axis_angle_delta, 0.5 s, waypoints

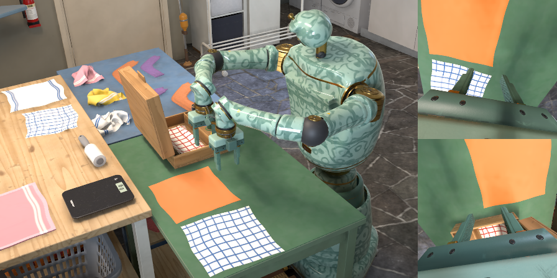R 568 -71 953, 2 1 -100, 100 -1 2, 60. L 573 106 951, -1 0 -100, -100 0 1, 60. Base. Camera 1260 1426 1966, -36 -77 -52, -89 46 -5

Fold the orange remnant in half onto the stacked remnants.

right position: 0.0 0.0 -3.7; rotation: 0.39 0.42 -0.82 0.1
left position: 0.0 0.0 -3.7
base: 0.0 0.0 0.0
